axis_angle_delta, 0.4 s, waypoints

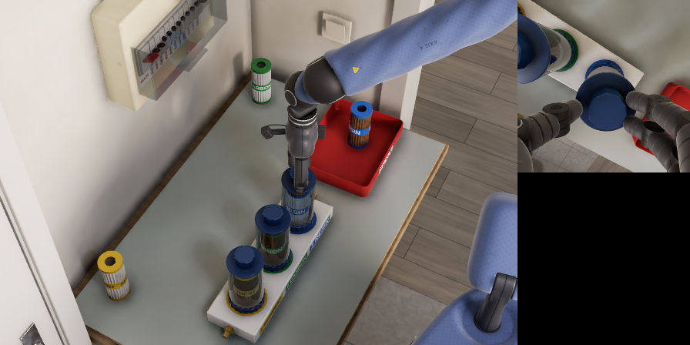R 626 -35 1084, 1 0 -100, 83 -56 1, 47, tips 0 -35 177, 15 34 178, -15 34 179. Camera -287 648 2472, 54 -34 -77, -55 -84 -1

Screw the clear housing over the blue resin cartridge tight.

position: 0.0 0.0 0.0; rotation: 0.45 0.42 -0.79 0.3; gripper: 3.7; thumb: 0.0 0.9 0.0; index: 0.0 -0.6 0.0; middle: 0.0 -0.6 0.0
